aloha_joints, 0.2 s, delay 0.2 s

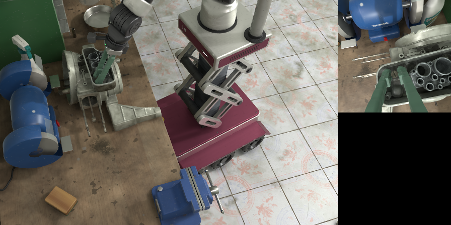R joints -32 28 -21 105 -6 26 33, 620 111 208, 41 -10 -91, -23 -97 1, 13. Torso joints 271. Camera 866 943 1244, -31 -47 -83, -86 51 3
[-0.563, 0.486, -0.371, 1.840, -0.097, 0.446, 0.573, 0.13, 0.271]

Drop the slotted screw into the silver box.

[-0.561, 0.500, -0.369, 1.845, -0.094, 0.428, 0.574, 0.06, 0.271]
